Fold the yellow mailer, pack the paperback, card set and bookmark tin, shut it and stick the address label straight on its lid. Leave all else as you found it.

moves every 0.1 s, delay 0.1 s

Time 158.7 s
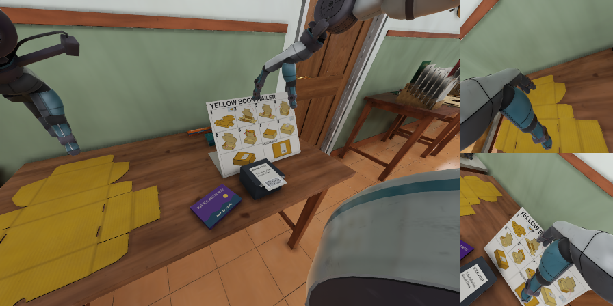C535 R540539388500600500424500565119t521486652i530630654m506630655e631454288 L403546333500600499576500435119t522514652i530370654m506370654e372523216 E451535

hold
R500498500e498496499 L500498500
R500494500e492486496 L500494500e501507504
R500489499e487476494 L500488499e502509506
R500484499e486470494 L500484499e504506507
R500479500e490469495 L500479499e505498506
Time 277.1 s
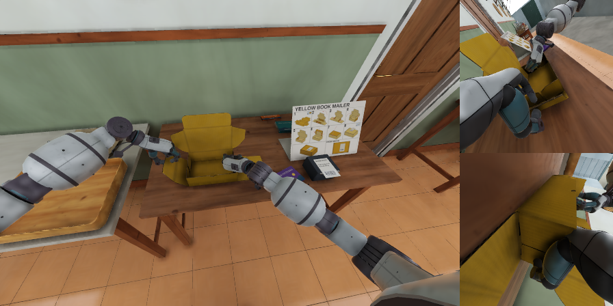C546 R504657393501536593400506498000t525544632i528562634m508559584e614636269 L428642369511599503403512477015t524468634i527423634m509443587e355588261 E491547

L485470501504487488500t500498500m500502505e483491473
L485480502505480486500t500497500
L482489500506478485500t500497500
L479500498506480487500i500500501m500500501
L476512494505485490500
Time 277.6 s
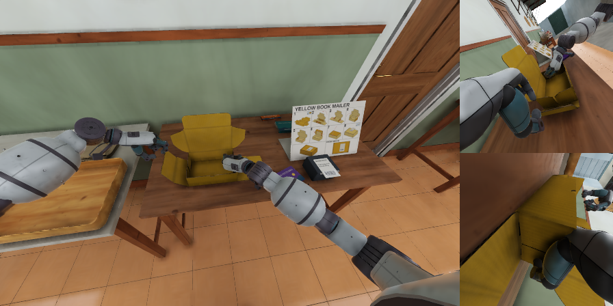C546 R504657393501536593400506498000t525544632i528562634m508559584e614636269 L420630370529594516417534455012t524465633i526420635m509446592e347586244 E491547

L477520493505490492500
L479522493504493494500
L486517495503495496500
L493509498
hold
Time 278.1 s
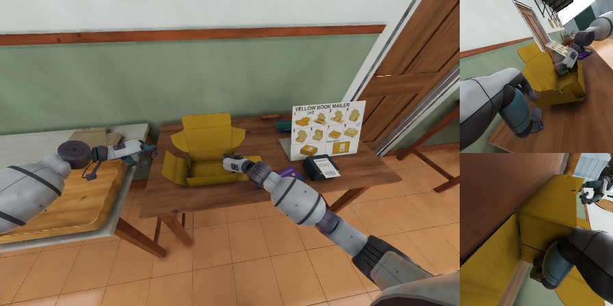C546 R504657393501536593400506498000t525544632i528562634m508559584e614636269 L411637367536589528429546446011t524464633i526420636m509445593e345589232 E491547

hold
hold
hold
hold
L501501502
hold
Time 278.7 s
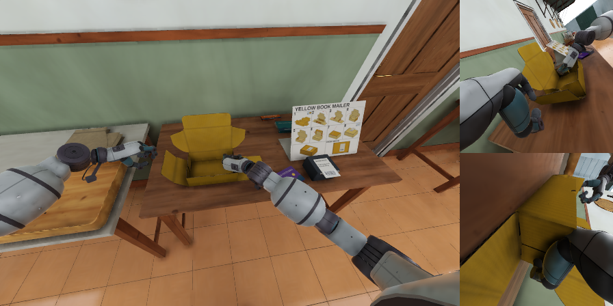C546 R504657393501536593400506498000t525544632i528563634m508559584e614636269 L411638367536589528429546446011t524464633i526420636m509445593e345589232 E491547

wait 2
Lt500501502i499498502m500500501
Lt501508510i499488512m499499514
Lt501523519i500470519m498489538
Lt501536518i502459515m497454556
Lt498537510i505466506m498428546
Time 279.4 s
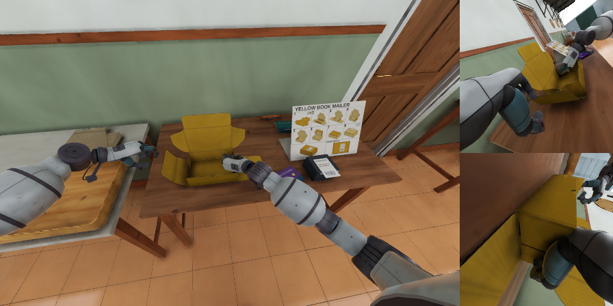C546 R504657393501536593400506498000t525544632i528563634m508559584e614636269 L411638367536589528429546446038t525479648i525398653m507442620e345589233 E491547

Lt498526501i504484500m499436523
Lt497513498i503493498
Lt498507498m500488499
hold
hold
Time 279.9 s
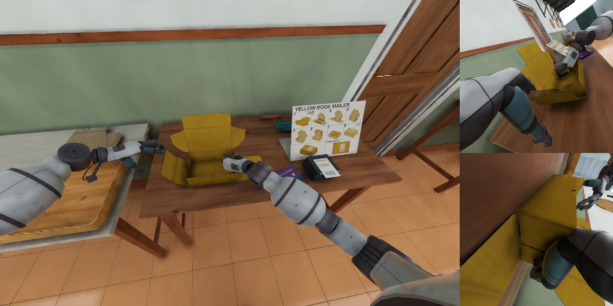C546 R504657393501536593400506498000t525544632i528563634m508559584e614636269 L411638367536589528429546446119t521513652i530375655m506370655e345589233 E491547

hold
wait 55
L487497487499499501500t500493502i500499500m500501500e492486486
L476496476t500492502i500502500m500505500e486477475
L479509479t500492501e492490479
L496531492500501499500t500494500i500503499m500506500e505514494
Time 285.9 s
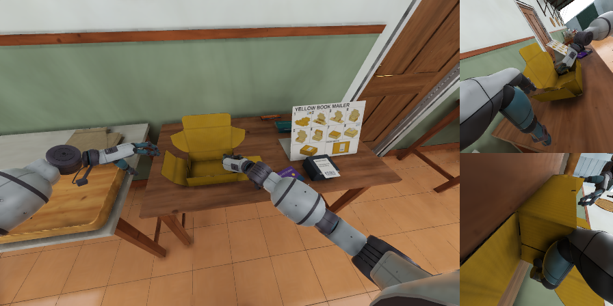C546 R504657394501536593400506498000t525544632i528563634m508559584e614636269 L404638361535589528430545445111t521507653i530377655m506374654e342584226 E491547

L508539504501501498500t500496500i500503500m500505500e512526504
L511534508501502498500t500496500i500504500m500505500e513525507
L515522506502502497500t500496500i500505500m500505500e511521507
L517508506503503497500t500495500m500505500
L522497508503504496500t500495500i500503500m500505500
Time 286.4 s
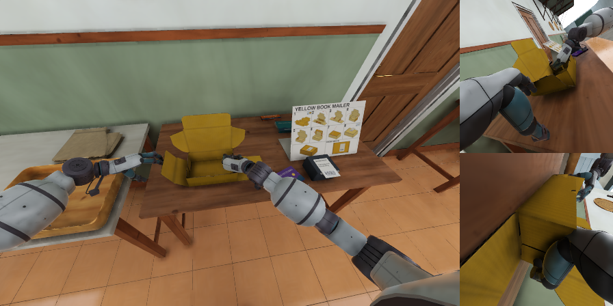C546 R504657393501536593400506498000t525544632i528563634m508559584e614636269 L411651362540587529430550449097t522500653i529383655m506381654e348595229 E491547

L526493510503506495500t500495500i500504500m500505500
L529492511504507494500t500496500i500504500m500505500
L527493511504508494500t500496500i500504500m500505500
L526494510503509494500t500496500i500504500m500505500
L525496511502510494500t500496500i500504500m500505500e516514524
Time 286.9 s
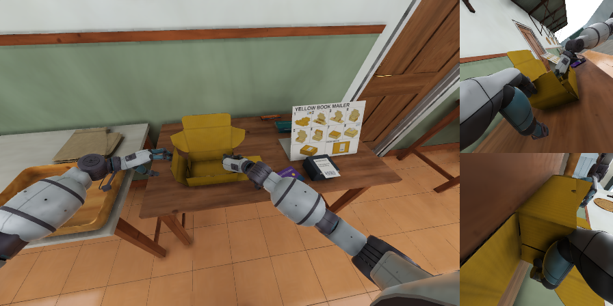C546 R504657393501536593400506498000t525544632i528563634m508559584e614636269 L424647367552580529430559461084t522494653i529389655m506389654e355605236 E491547

L528498513503512493500t500496500i500504500m500505500
L529499515503513492500t500496500i501504500m500505500
L530502514503514492500t500496500i500504500m500505500
L528503514502514493500t500496500i500504500m500505500
L526505512501513494500t500496500i500505500m500505500
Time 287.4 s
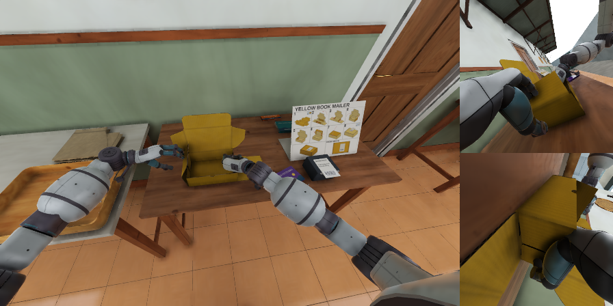C546 R504657393501536593400506499000t525544632i528563634m508559584e614636269 L439646373568571519432570481071t522488653i530396655m506396654e368614253 E491547

L523506511501511496500t500496500i500505500m500505500e523505532
L520507509500508499500t500496500i500505500m500505500e517501525
L517508507499506502500t500496500i500505500m500505500e511499519
L514509504499503505500t500496500i500505500m500505500e504497512
L511510503499501509500t500495500i500505500m500505500
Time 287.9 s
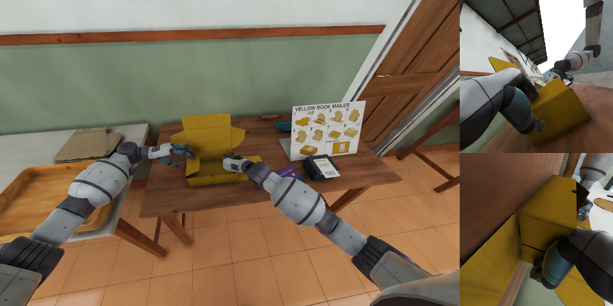C546 R504657393501536593400506498000t525544632i528563634m508559584e614636269 L449649376571570510431571490058t522482653i530404655m506404654e376615264 E491547

L507510502498500512500i500505500m500501500
L505512501498500514500t500495500i500506500m500499500
L504513501497500516500i500501500
L504513502497500517500t500496500
L503510502498500516500t500496500
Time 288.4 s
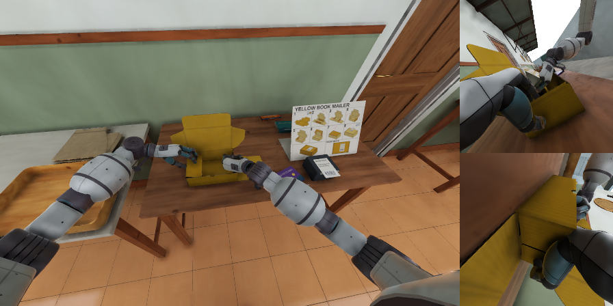C546 R504657393501536593400506498000t525544632i528563634m508559584e614636269 L451655376552585506415552488050t522476653i530407655m506405654e373609267 E491547

L502508502498500515500t500496500
L502506501498500514500t500498500i500503500m500501500
L503506501498500514500t500496499i500505499m500502500e494484509
L503506501499500513500t500496499i500506499m500503500e495485509
L503507501499500512500t500496499
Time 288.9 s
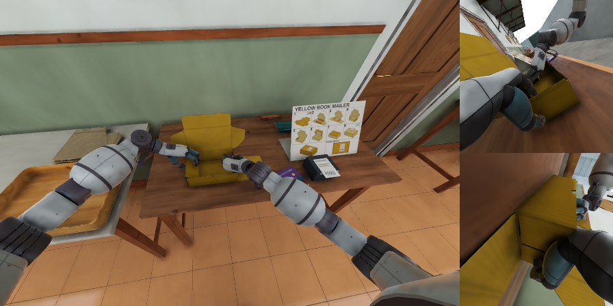C546 R504657393501536593400506498000t525544632i528563634m508559584e614636269 L451658376529596504405530487042t522471653i529410654m506406654e370602272 E491547

L502507501498500511500
L502507502498500511500t500498500i500503500m500501500
L502510502498500510500m500501500
L502513502499500508500t500498500i500503500m500502500
L501512501t500497500i500504500m500502500
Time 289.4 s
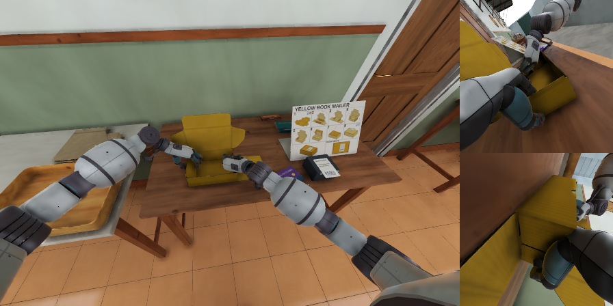C546 R504657393501536593400506498000t525544632i528563634m508559584e614636269 L451662376512599501402512487037t522468652i529412654m506409654e371599276 E491547

L499509500500500502500t500496500i500505500m500502500
L497505500500500500500t500495499i500506499m500503499
L496503500500500499500t500494499i500507499m500503500
Lt500494499i500508499m500504500
L498502501500500499500t500494499i500509499m500503500
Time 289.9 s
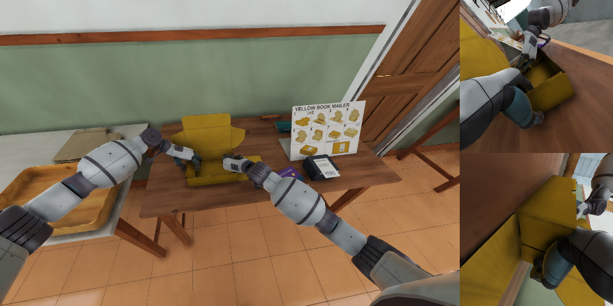C546 R504657393501536593400506498000t525544632i528563634m508559584e614636269 L451664376512599501402512486029t522462652i529414655m506412654e371599276 E491547

L498501501t500494499i500511498m500504499
Lt500493499i500511498m500504499
Lt500492498i500512497m500505499
Lt500491498i500513497m500505499
Lt501490497i500513497m500505499
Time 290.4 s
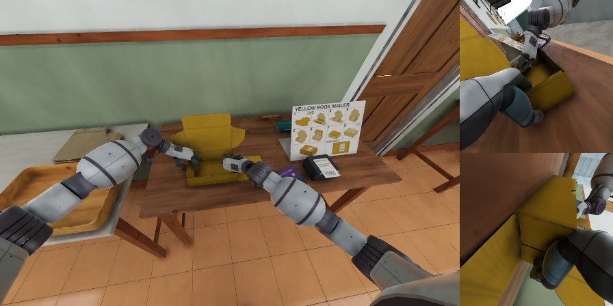C546 R504657393501536593400506498000t525544632i528563634m508559584e614636269 L450664376512599501402512486024t522460652i530416655m506415654e371599276 E491547

L498500501500500497500t501489497i500513497
L497499500501500494500t501488497i500513497m500505499
L495498500501500490500t501487496i500514496
L494498500502500488500t501487497i499514496m500505499
L493499500502500487500t501487496i499515495m500506498
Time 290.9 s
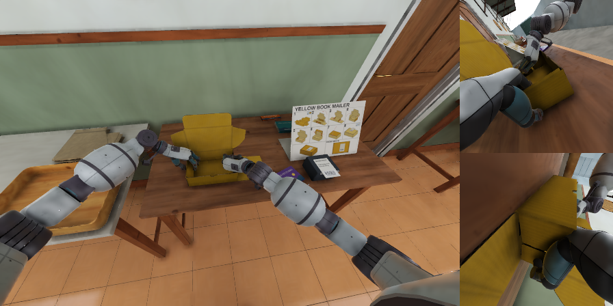C546 R504657393501536593400506498000t525544632i528563634m508559584e614636269 L449663376523597503404524487018t522456651i530419655m506418654e371602272 E491547

L493499500502500488500t501487496i499516495m500507498e499509490
L494499500501500490500t501488496i500518494m500508497e500506493
L494500501
R500507501 L496500501500500503500
L499499501499500509500t501488496i499519494m501508497
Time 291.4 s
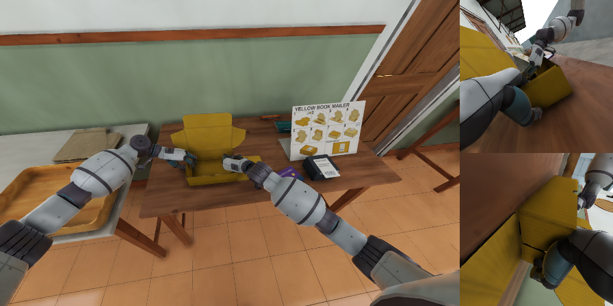C546 R504657393500536593400506498000t525544632i528563634m508559584e614636269 L448664376533594505407533487012t522453650i530420654m506419654e371605270 E491547

L499498501499500508500
L499500501t502486496i500518494m501507497
Lt502485495i500517494m500506497
Lt502485495i500518494m500507498
L499500501t502484494i499519493
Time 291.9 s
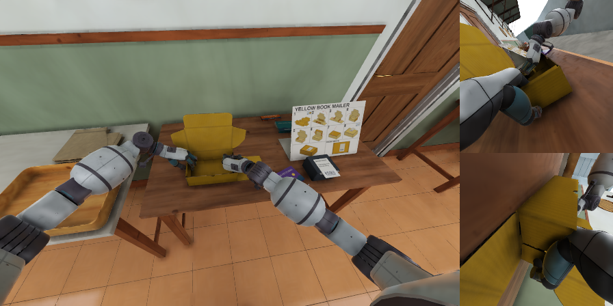C546 R504657393500536593400506498000t525544632i528563634m508559584e614636269 L448663376526597504404526487006t523450650i530425654m506423653e370602271 E491547

Lt502483493i499519493m500508497
Lt502481493i499519493
hold
L500499501500500496500t503480492i500520492m500508497
L500499501501500491500
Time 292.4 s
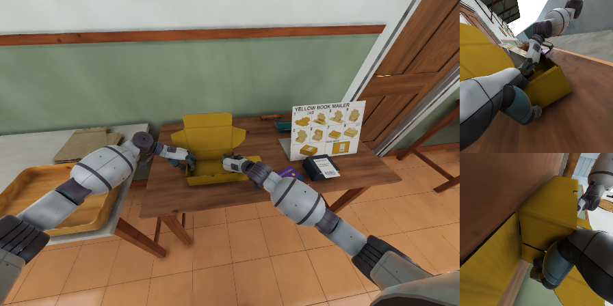C546 R504657393501536593400506498000t525544632i528563634m508559584e614636269 L448663376526596504405527487004t522450650i529426654m506425653e370603271 E491547

L498500501501500489500t503478491i500521492
L496499500501500491500t503476489i500521491
L495497501501500498500
L496496501500501504500
L500497501499501509500
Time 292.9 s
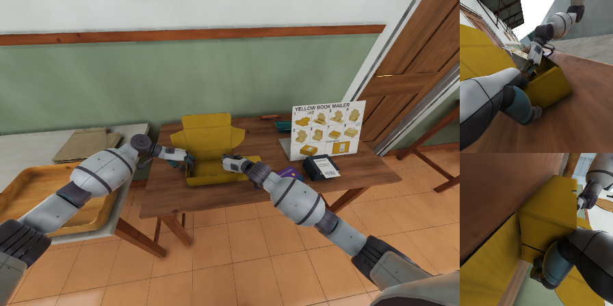C546 R504657393501536593400506498000t525544632i528563634m508559584e614636269 L447663376528596504405529486004t522450650i529427653m505426653e370603270 E491547

L504500501498500511500e497486511
L504501501499500508500
Lt503474489i500522491m501509496
hold
hold
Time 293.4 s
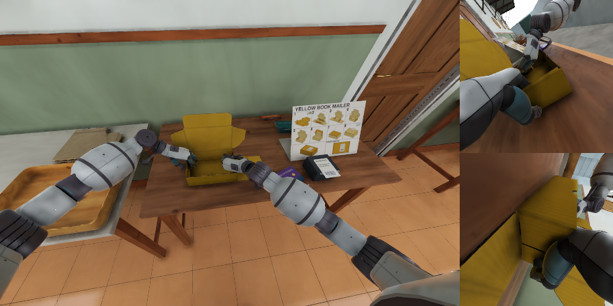C546 R504657393501536593400506498000t525544632i528563634m508559584e614636269 L448663376517598503403518486003t523451651i531428653m506427652e370599273 E491547

hold
L501501499509500501500t503476490i498520492m500507497
L502502497519500503500t502481493i498516494m500505498
L503503494528500506500t501485495i498513495m500504498
L503504494532500508500t500487495i499511496m500503498
L503505494534500507500t500488496i499510497m500502499e480504460
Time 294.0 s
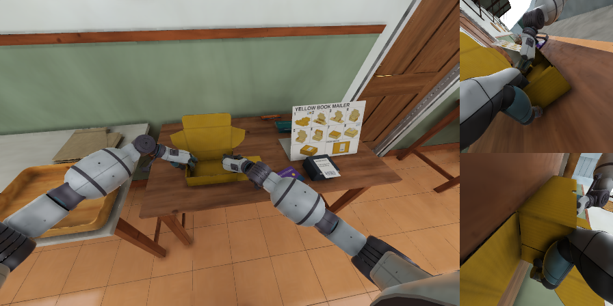C546 R504657393501536593400506499000t525544632i528563634m508559584e614636269 L448664376512595529402515490004t523452652i530429653m506427653e363601261 E491547

L502505495533500506500t500490496i499509497
L501508496529500504500t500489497i499507498m501501500
L501511497524500503500t501490497
L500512499519500503500t501489497
L500515499515501503500t500488496m500501500
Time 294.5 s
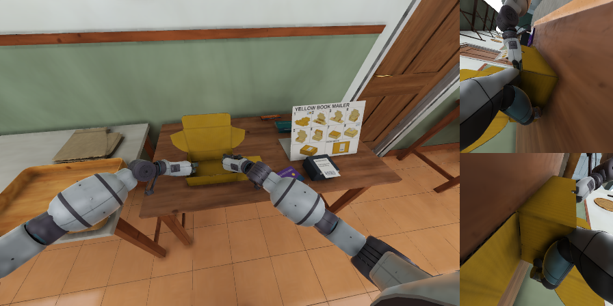C546 R504657394501536593400506499000t525544632i528563634m508559584e613637269 L449664376504572569401511495006t524454652i529430653m507427653e358604248 E491547

L500517499514502503500
L500518498513503502500
L501518498512503501500t498489497i500507498
hold
L501520496
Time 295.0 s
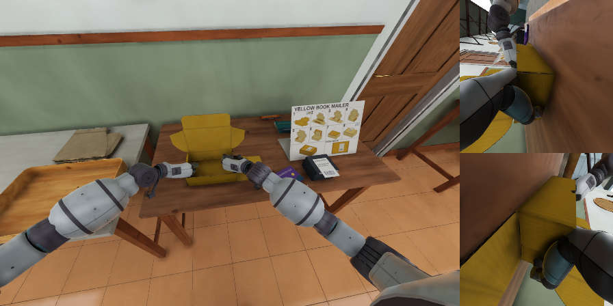C546 R503657394501535593400506499000t524544632i528563634m508559584e612637269 L447663377499566575400503495005t525452652i529427654m506426653e359607246 E491547

hold
hold
Lt498493497i500508497
Lt497494498m500501500
L502523495508502494500i500507498
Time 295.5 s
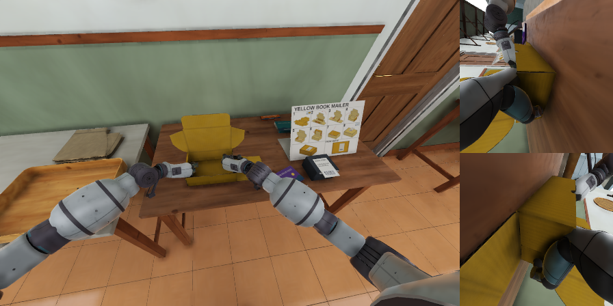C546 R503657394501536593400506499000t524544632i528563634m508559584e612637269 L447662377498565576400503495005t525452652i530427654m506426654e359608246 E491547

L502526494511502494500i500508498
L502528493511502495500t498493497
Lt498492497i499508497m500502499
hold
L502532491505503497500t498494498i499508497
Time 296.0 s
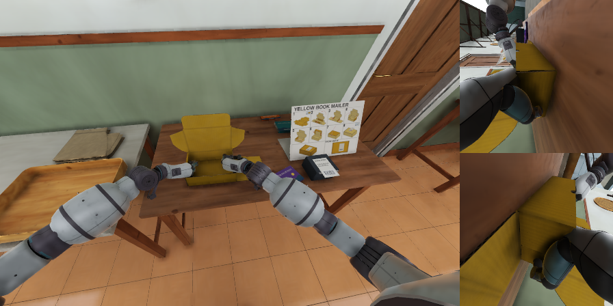C546 R503657394501536593400506499000t524544632i528563634m508559584e612637269 L447661379499559581400505495005t524452652i530427654m506426654e360611243 E491547

Lt498493498
Lt498492497i500509497
Lt498491497m500503499
L502532491502504498500t499494498i500507498m500502499
L502527491498504497500t500498500i500502500m500501500
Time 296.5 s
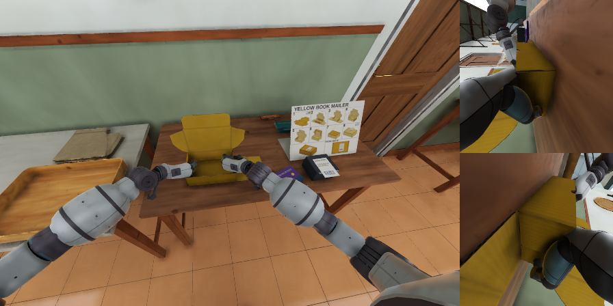C546 R503657394502536593400506499000t525544632i528563634m508559584e612637269 L447661379499559581400506495005t524452652i530427655m506425654e360611243 E491547

L502521492493503496500t500501500i499500500m500499500
L502516494490502495500i500499500
L502509497490502492500t502501500m500499500
L502502499487502491500t501502500i500500499m500499500
L501497502486504495500t501504500i500497500m500497500
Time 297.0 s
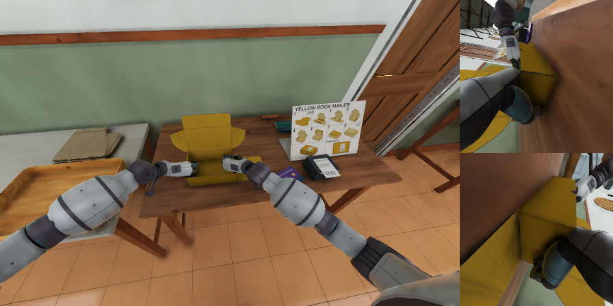C546 R504657393502536593400506499000t525544632i528562634m508559583e613637268 L448663375503576565401510493009t524453652i530425655m506424654e358603249 E491547

L503496504482502497500t499509501i500492500m500493500
L504497505479500499500t498513501i500490500m500490500
L505500505478499500500t498515501i500489500m500488500
L504500505477499500500t498515500i500489500m500488500
L504501505477499500500t499513500i500489500m500489500
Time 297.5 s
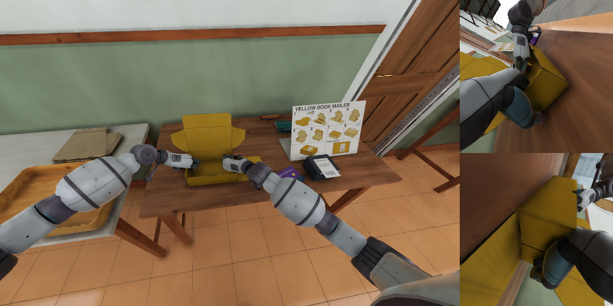C546 R504657393501536593400506499000t525544632i528563634m508559584e614637268 L450663376506594534401510490039t522470653i530412655m506410654e363600263 E491547

L504501506477499500500t499512500i500490500m500490500
L505502506478500501500m500494500
L504502505480500501500m500498500e519492532
L504502503487500502500
L504502502494499503500
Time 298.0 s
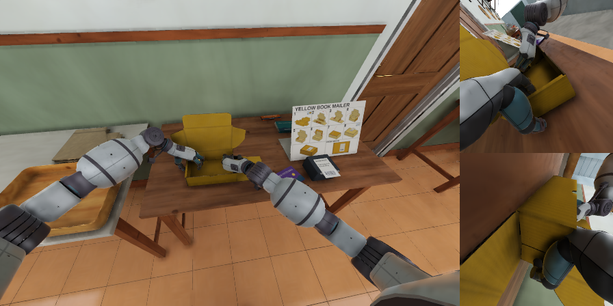C546 R504657393501536593400506499000t525544632i528563634m508559583e613637268 L452662376504600502401505487060t521482653i530402655m506401654e371597278 E491547

L505503501498500504500
L504502501499500504500
L504501502500500504500
L505502502500500504500
L505502501499500503500
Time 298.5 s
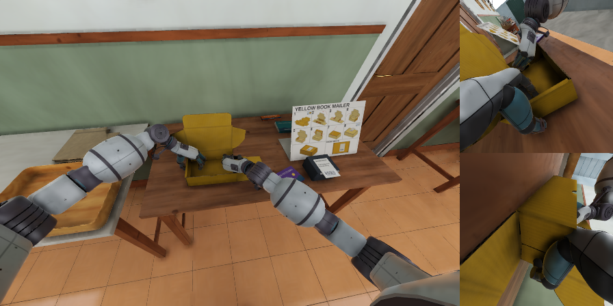C546 R504657393501536593400506499000t525544632i528563634m508559583e614637268 L454663377498600500401498487060t521482653i530402655m506401654e373596281 E491547

L505503501499500503500
L504505501499500503500
L504507501
L502508501500500501500
L501509501
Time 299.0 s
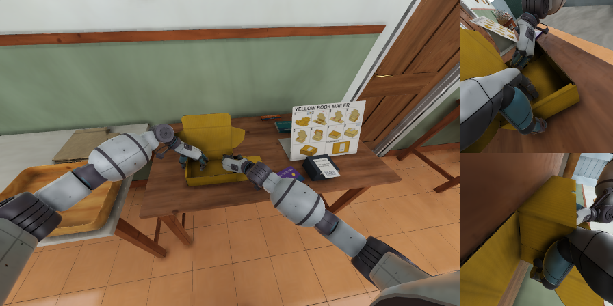C546 R504657393501536593400506499000t525544632i528563634m508559583e613637268 L455664377494600499401494486060t521483653i530403654m506401654e375596283 E491547

L500511501
L500512501
hold
L499512500i500497501
Lt500498500i500496501
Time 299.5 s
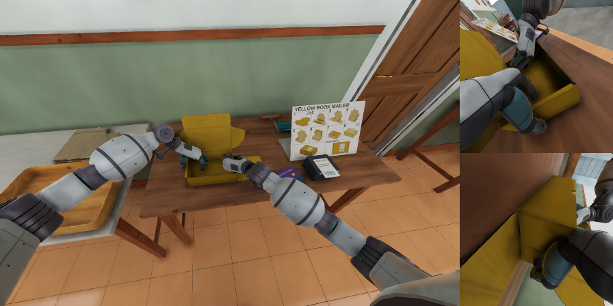C546 R504657393501536593400506499000t525544632i528563634m508559583e613637269 L456664378496600499401496487060t521484653i530404654m506402654e375597283 E491547

Lm499500501
Lt500497500i500495501
R501506502t501510495i502492495m500499499
R501505502t500500499i500499500m500500501 Li500494501
R500504501t500499500i500501500m500500501 Lt500497500
R500503500i498501500m500501500 Li500493501
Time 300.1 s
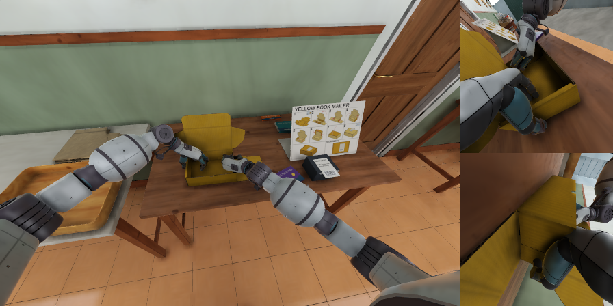C546 R504657393501535594400506499000t525542632i530563634m508559584e613637268 L456664377496600499401496487060t521483653i530404654m506402654e375597283 E491547

R499501500t500499500m500500499
R500498499i500502500m500500499 Lt500496500
R502489497497498501500t500495500i499506500m500499500e509492504 Li500492501
R506476495485496502500t499491500i497513500m500498504e527469529
R510467495475496503500t499488501i497515501m500496507 Li499491501
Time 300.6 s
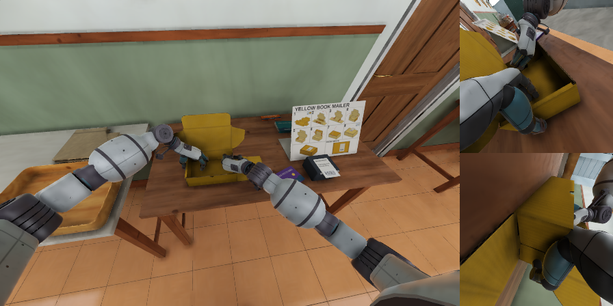C546 R504654392499538592400505497004t525539632i528567634m508559583e617633272 L455664377496600499401496487060t521483653i530403654m506402655e375597283 E491547

R516471494470497503500t500489501i498515501m500496507 Lt500497499
R520478493469499504500t500490502i499513501m500498504
R524483494469501505500t500492504i499510500m500500502
R526487496468502506500t499495502m500500502 Li499491501
R528489497468502506500t500499500 Li500490501
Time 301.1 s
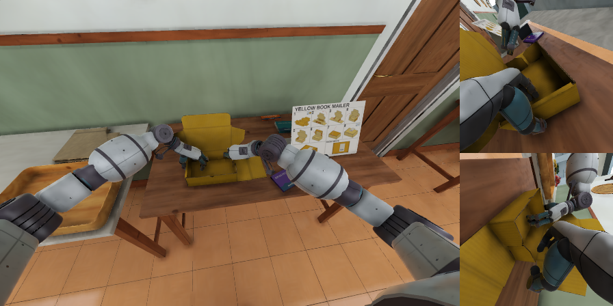C546 R513643386494577564400496495028t524523636i525588635m508555591e631612288 L455664377496600499401496487060t521482653i530403655m505401655e375597283 E491547

R528491498468503506500t500501497 Lt500497500
R528494498468503506500t501502498
R527498500468503506500t500503499
R527502502470503505500 Li499489500
R528512503476503504500 Lm500501500
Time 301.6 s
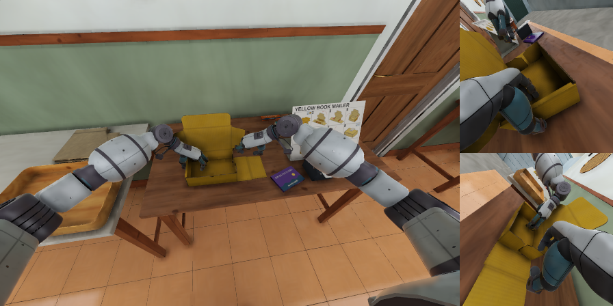C546 R526641383487598517401486504027t524525634i525590635m508555593e633604293 L455664377496600499401496487059t521482653i530403655m505401655e375597283 E491547

R530525505487503502500
R530534507495503501500
R525535509499503500500 Li499489501m501501500
R520532509 Lt500497501i499488501
R515529508500502499500
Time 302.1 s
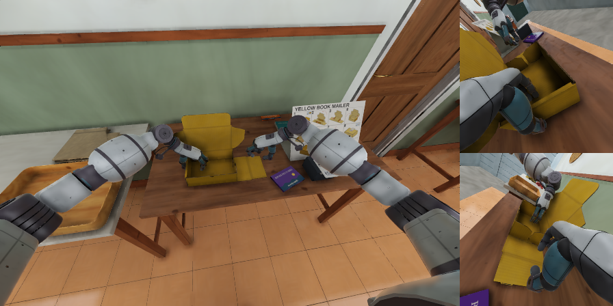C546 R540653385484599502402484512026t524526634i525590635m508555593e634607290 L455664377496600499401496487059t521482653i530403655m506402654e375597283 E491547

R511521507 Li499488500
R505512504 Lt500498500
Lm499500500
hold
Lt500499499m499499500
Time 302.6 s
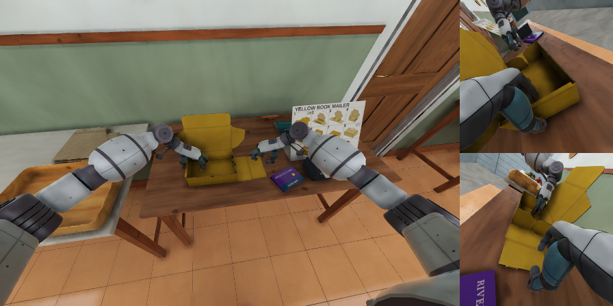C546 R543660386484599502402484513026t524526634i525590635m508555593e633608289 L455664377496600499401496487059t521481654i530402654m506402654e375596283 E491547

R500503502
R499513501
R498524501 Li500488501
R498528500500500500500 Lt500499500
R498522502
R497513501
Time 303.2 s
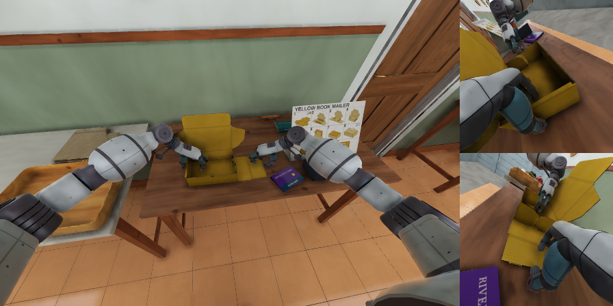C546 R543668386485599502402484513026t524526634i525590635m508555593e631611288 L455664377496600499401496487059t521482653i530402654m505402654e375597283 E491547

R495506500i500501500 Lt500499500
R493506500
R492505500t501499501
R492505500
R492506500 Lt500499500
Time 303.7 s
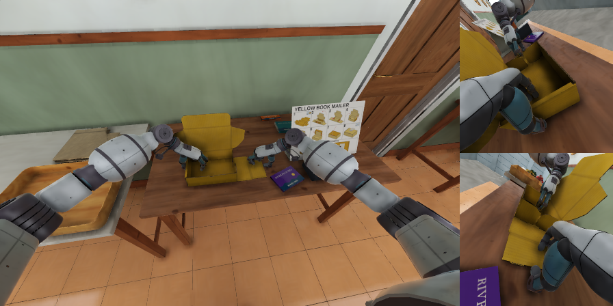C546 R541669386485599502402485513027t523525633i525591635m508555593e630612289 L455664378496600499401496487060t521482653i530403655m505402654e375597283 E491547

Li499486500
Rt501502500 Lt500499500
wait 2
R494505500t502503499 Li499486501m501500500
R494503500 L501512501
R494500500
R494497500t503504499 Li499485500
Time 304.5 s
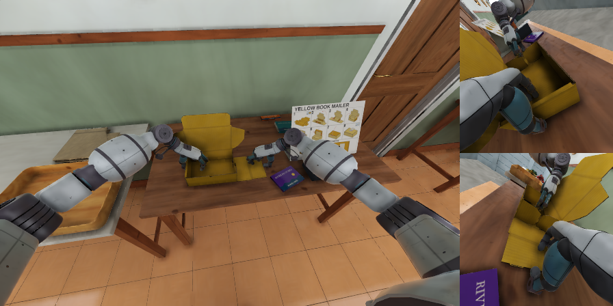C546 R540668386486599502402485513028t523524634i525591635m508555593e630612289 L455664377496600499401496487060t521482653i530403655m506401654e375597283 E491547

R494493500
R493490500t503505498
R492488500500500503500t503506497
R491487500500500505500 Li499485500
R491486499501498509500t503507497 L501512500500499503500i499484500
